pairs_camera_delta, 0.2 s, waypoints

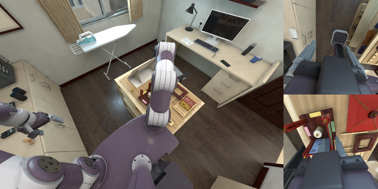R 133 -90 922, 0 50 87, 71 -61 35, 30. L -506 179 528, 0 50 87, 79 -53 31, 94. Base. Head -38 60. Camera 956, 0 -50 -87

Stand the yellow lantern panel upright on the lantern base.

R: position x=+37 y=+4 z=-33 rotation rx=-0.1 ry=+0.3 rz=+0.4 | L: position x=+0 y=+1 z=+0 rotation rx=+0.1 ry=+0.0 rz=+0.0 | base forward=+0 left=+0 turn_left=+0.0 | head pan=+0.1 tilt=+0.0
